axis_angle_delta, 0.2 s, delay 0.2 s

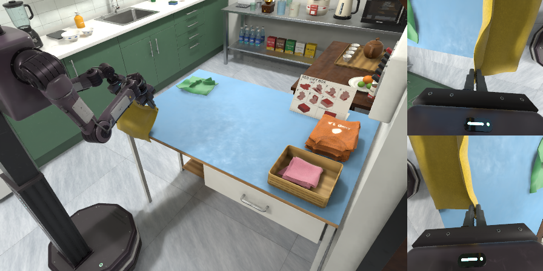R 565 -129 931, 38 0 -93, 93 -1 38, 4. L 567 88 931, 38 0 -92, -92 1 -38, 4. Base. Camera -269 -1141 1739, 60 49 -63, 59 -81 -6

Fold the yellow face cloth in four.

right position: 4.2 0.0 -3.5; rotation: -0.01 -0.99 -0.16 2.3; gripper: 0.0
left position: 4.1 -0.1 -3.5; rotation: -0.03 -1.00 -0.01 2.2; gripper: 0.0
base: 0.0 0.0 0.0
